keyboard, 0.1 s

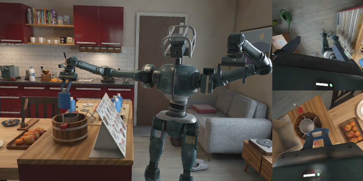R -461 266 1280, -12 86 -50, -98 -1 22, 29. L 501 139 1033, 0 100 0, -92 0 39, 110. Base. Camera 564, 1 20 98, 100 -3 0

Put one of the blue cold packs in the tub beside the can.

R> d4 r5 s22 e2 x14
